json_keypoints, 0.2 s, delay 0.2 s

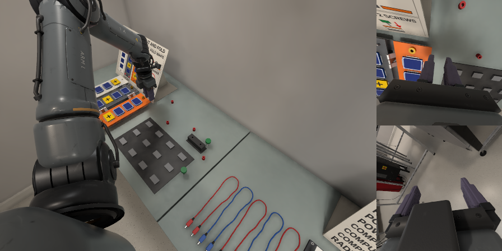R -416 -257 950, -78 -20 -59, 15 86 -49, 94. L 203 752 879, -1 0 -100, 41 -91 0, 25. Base. Head 72 52. Camera 184 71 1462, 20 59 -78, 95 -32 0
{"right": {"points": [-322.6, -232.9, 1020.3, -424.9, -305.8, 977.4, -407.9, -207.9, 921.6]}, "left": {"points": [203.8, 752.2, 999.1, 212.1, 731.9, 879.1, 193.6, 772.6, 879.2]}, "base": [0.0, 0.0, 0.000], "head": [1.248, 0.902]}

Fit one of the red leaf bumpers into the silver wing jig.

{"right": {"points": [-322.5, -232.8, 1020.2, -424.8, -305.8, 977.2, -407.9, -207.8, 921.5]}, "left": {"points": [292.2, 756.4, 993.2, 300.7, 735.7, 873.2, 282.2, 776.5, 873.3]}, "base": [-0.1, 0.0, 0.000]}
